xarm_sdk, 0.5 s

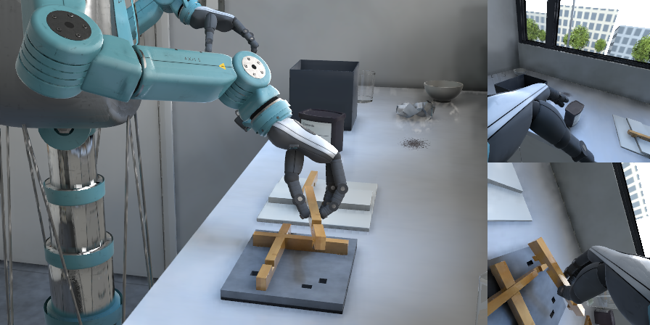R 420 -458 98, -2 -40 -92, 99 -12 2, 11, tips 15 33 125, 22 59 126, 4 60 125. L 354 236 243, 23 -74 -63, -96 -29 -1, 96, tips 15 12 123, 21 -106 124, 4 -106 125. Base. Camera 221 -1400 472, 9 95 -30, 100 -10 0
right.set_servo_cartesian([420.0, -457.7, 97.5, 178.5, 23.3, 82.6])
right.set_gripper_position(99)
right.move_thumb(14.9, 33.2, 124.6)
right.move_index(21.6, 58.7, 125.8)
right.move_middle(4.3, 60.1, 125.4)
left.set_servo_cartesian([354.4, 235.7, 243.2, -178.8, -50.7, -74.0])
left.set_gripper_position(850)
left.move_thumb(15.2, 11.9, 123.1)
left.move_index(21.2, -105.6, 124.3)
left.move_middle(4.1, -106.2, 125.3)
base.move(0.0, 0.0, 0.0)

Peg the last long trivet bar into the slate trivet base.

right.set_servo_cartesian([419.9, -475.0, 76.8, 178.5, 23.6, 69.3])
right.set_gripper_position(0)
right.move_thumb(15.1, 36.9, 123.9)
right.move_index(21.3, 55.6, 124.9)
right.move_middle(4.3, 58.9, 125.1)
base.move(-0.2, -0.2, 0.0)
